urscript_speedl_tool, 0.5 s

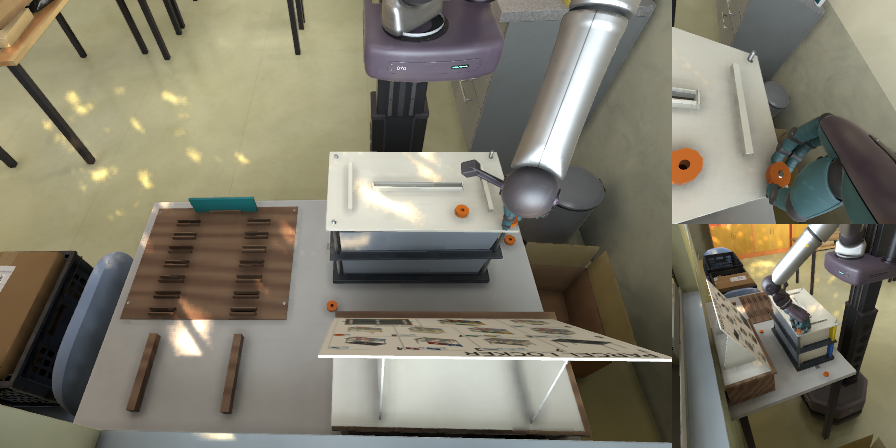R 317 663 464, 0 100 0, 63 0 77, 19, tips 15 28 124, 25 63 125, 6 62 125, -10 43 56, -22 42 51. Base. Camera 917, -5 82 57, 100 6 0

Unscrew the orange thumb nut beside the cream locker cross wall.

speedl(in_tool([0.001, -0.001, 0.000, -0.01, 0.00, -1.78]), a=5)
rq_move(244)
set_thumb([0.000, 0.000, 0.000])
set_index([0.000, 0.000, 0.000])
set_middle([0.000, 0.000, 0.000])
set_ring([0.000, 0.000, 0.000])
set_little([0.000, 0.000, 0.000])
set_base([0.000, 0.000, 0.000])
